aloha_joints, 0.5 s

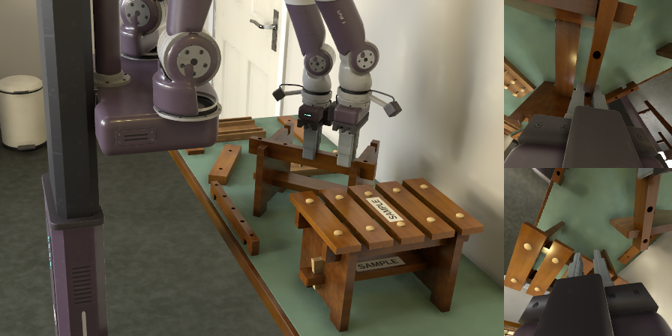R joints 5 5 56 88 1 31 -141, 399 -217 253, 0 1 -100, 69 72 0, 23. L joints -33 47 11 98 0 24 -10, 402 -38 190, -1 0 -100, -69 -72 0, 18. Torso joints 844. Base. Camera -262 -1411 842, 32 85 -42, 94 -33 5
[-0.585, 0.827, 0.187, 1.718, 0.005, 0.413, -0.181, 0.19, 0.083, 0.090, 0.973, 1.538, 0.010, 0.539, -2.465, 0.24, 0.844, 0.000, 0.000, 0.000]

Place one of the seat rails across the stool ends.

[-0.585, 0.854, 0.196, 1.702, 0.008, 0.391, -0.181, 0.00, 0.084, 0.091, 0.973, 1.538, 0.010, 0.540, -2.466, 0.24, 0.844, 0.000, 0.000, 0.000]
